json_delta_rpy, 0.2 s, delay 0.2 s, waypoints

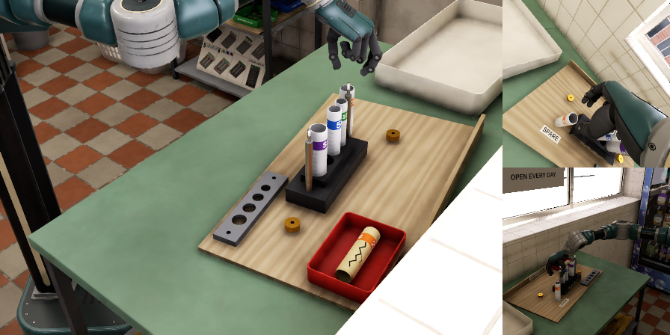R 704 -171 172, -1 -1 -100, 93 -38 -1, 40, tips 15 19 124, 23 75 126, 6 74 126, -10 41 66, -21 39 59. Base. Camera 530 -1220 748, -3 79 -61, 100 -1 -5

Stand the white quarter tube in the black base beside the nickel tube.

{"arm": {"position": {"x": 0.0, "y": 4.0, "z": -22.0}, "rotation": {"roll": 0.1, "pitch": 0.0, "yaw": 0.0}, "grip": 0.41, "thumb": {"thumb_x": 0.2, "thumb_y": 0.6, "thumb_z": 0.0}, "index": {"index_x": 0.0, "index_y": 0.1, "index_z": 0.0}, "middle": {"middle_x": 0.0, "middle_y": -0.1, "middle_z": 0.0}, "ring": {"ring_x": 0.0, "ring_y": 0.2, "ring_z": -0.7}, "little": {"little_x": 0.2, "little_y": -0.1, "little_z": 0.0}}, "base": {"forward": -0.2, "left": 0.0, "turn_left": 0.0}}
